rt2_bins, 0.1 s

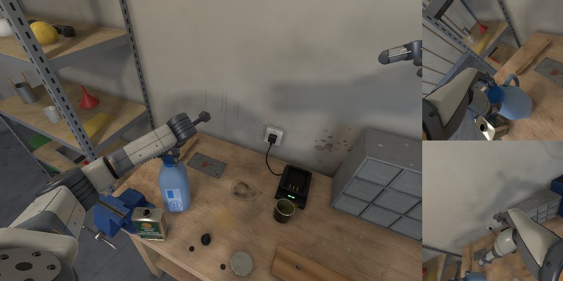R 463 -59 671, 36 78 -50, 86 -49 -14, 96, tips 15 -12 123, 21 106 124, 4 106 125, -13 107 122, -28 104 102. L 466 380 256, -1 0 -100, -24 -97 0, 37, tips 15 -20 124, 25 -73 125, 6 -72 125, -9 -41 58, -21 -41 52. Camera 114 39 762, 66 35 -67, 47 -89 0

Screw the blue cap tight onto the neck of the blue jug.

0 128 128 128 128 128 128 0 128 128 128 128 128 128 128 128 128 128 128 128 128 128 128 128 128 125 128 128 128 195 128 128 128 128 128 128 128 128 128 127 127 127 128 127 128
